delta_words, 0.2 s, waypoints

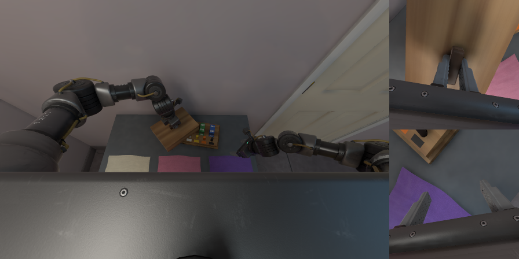R 239 732 262, -30 90 30, 71 0 71, 88. L -111 675 374, 10 99 9, 63 0 -77, 18. Base. Head 0 63. Camera 1620, 0 89 45, 100 0 0

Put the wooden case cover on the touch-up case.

R right 0 L right 28 up 1 near 2 cw 10 close 18 B500500500
